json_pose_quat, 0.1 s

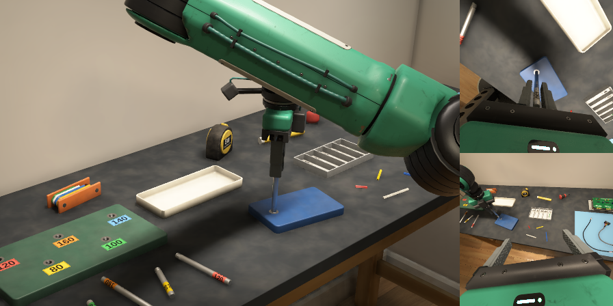R 522 -29 323, 45 61 -65, 82 -58 2, 110. L 482 384 107, 0 0 -100, 94 -33 0, 19. Camera -741 662 698, 90 -14 -41, -14 -99 3
{"right": {"position": [0.522, -0.029, 0.323], "rotation": [0.182, -0.805, -0.421, -0.375], "gripper": 0.110}, "left": {"position": [0.482, 0.384, 0.107], "rotation": [0.001, -0.816, -0.578, 0.001], "gripper": 0.019}}

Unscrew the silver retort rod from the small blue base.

{"left": {"position": [0.482, 0.385, 0.111], "rotation": [0.001, -0.933, -0.359, 0.001]}}
